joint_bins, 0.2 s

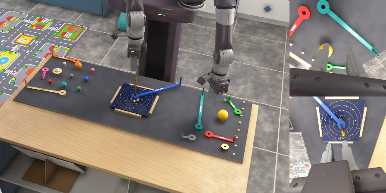R joints -32 38 21 86 0 35 -69, 429 45 194, -1 0 -100, 98 19 -1, 22. L joints 30 45 27 84 -1 23 96, 419 398 110, 0 0 -100, -81 -58 0, 39. Torso joints 740. Base. Camera 1633 442 1156, -72 -20 -67, -31 95 5

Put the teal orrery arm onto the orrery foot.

146 124 132 134 129 122 182 59 119 138 124 117 128 132 204 96 128 128 128 128
